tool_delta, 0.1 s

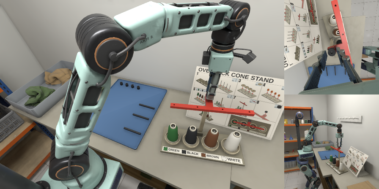R 223 433 449, 1 100 0, -27 1 -96, 36. Base. Camera 757, -8 68 73, 99 11 0

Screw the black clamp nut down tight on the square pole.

R500500500500500495500 B500500500
